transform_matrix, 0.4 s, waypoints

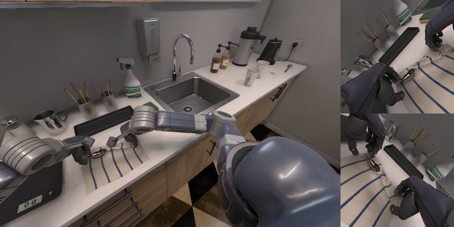R 483 -96 39, 0 0 -100, 97 22 0, 31, tips 15 23 124, 21 70 125, 4 70 125, -13 71 121, -28 72 109. L 508 81 53, -1 0 -100, -97 26 1, 31, tips 15 -24 124, 21 -70 126, 4 -70 125, -13 -70 122, -28 -72 109. Base. Camera 104 -47 512, 62 -42 -66, -56 -83 0
right matrix: -0.222 0.975 -0.003 0.483 0.975 0.222 0.000 -0.096 0.000 -0.003 -1.000 0.039; gripper: 0.031; thumb: 0.015 0.023 0.124; index: 0.021 0.070 0.125; middle: 0.004 0.070 0.125; ring: -0.013 0.071 0.121; little: -0.028 0.072 0.109
left matrix: -0.257 -0.966 -0.006 0.508 -0.966 0.257 0.001 0.081 0.000 0.006 -1.000 0.053; gripper: 0.031; thumb: 0.015 -0.024 0.124; index: 0.021 -0.070 0.126; middle: 0.004 -0.070 0.125; ring: -0.013 -0.070 0.122; little: -0.028 -0.072 0.109
base: 0.000 0.000 0.000

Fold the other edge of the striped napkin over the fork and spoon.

right matrix: -0.217 0.976 0.003 0.440 0.976 0.217 0.002 -0.093 0.001 0.004 -1.000 0.055; gripper: 0.032; middle: 0.004 0.070 0.126; ring: -0.013 0.070 0.122; little: -0.028 0.072 0.110
left matrix: -0.258 -0.966 -0.007 0.445 -0.966 0.258 0.001 0.084 0.001 0.007 -1.000 0.053; thumb: 0.015 -0.024 0.125; index: 0.021 -0.069 0.125
base: -0.001 0.000 0.000
